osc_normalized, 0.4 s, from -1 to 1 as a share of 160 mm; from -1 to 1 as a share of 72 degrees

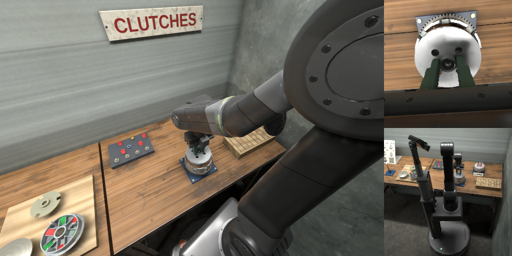R 140 326 975, 0 0 -100, 98 -19 0, 26. Base. Head 50 45. Camera -118 64 1476, 46 54 -71, 77 -64 0

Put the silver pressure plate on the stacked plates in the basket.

[0.003, -0.001, -0.107, -0.005, -0.001, 0.000, 1.00, 0.000, 0.000, 0.000, 0.000, 0.000]
